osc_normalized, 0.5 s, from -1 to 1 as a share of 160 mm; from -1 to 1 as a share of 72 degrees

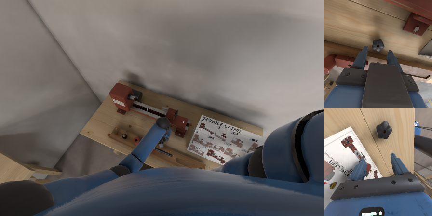R 95 -473 838, -3 19 -98, -72 68 15, 70. L 380 -55 834, 0 0 -100, -43 -91 0, 58. Base. Camera 96 -10 1718, 50 -7 -86, -14 -99 0

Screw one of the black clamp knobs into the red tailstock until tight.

[0.000, 0.000, 0.000, 0.000, 0.000, 0.000, -0.49, 0.012, -0.008, -0.223, 0.000, 0.000, 0.003, -0.23, 0.000, 0.000, 0.000]
